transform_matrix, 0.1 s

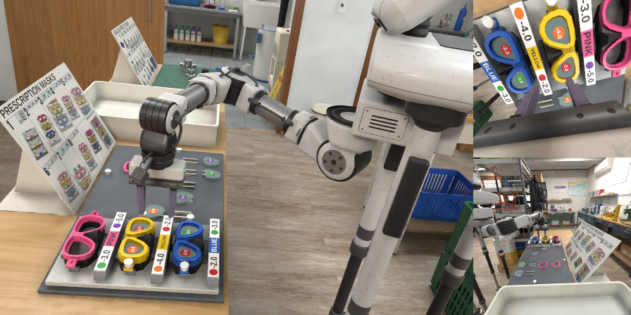R 601 269 100, 0 1 -100, 95 32 0, 54. Base. Camera 252 901 619, 25 -85 -46, -94 -33 11
matrix: -0.322 0.947 0.002 0.601 0.947 0.322 0.008 0.269 0.008 0.004 -1.000 0.100; gripper: 0.054
base: 0.000 0.000 0.000

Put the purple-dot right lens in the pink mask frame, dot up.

matrix: -0.297 0.955 0.002 0.608 0.955 0.297 0.000 0.205 -0.001 0.001 -1.000 0.099; gripper: 0.056
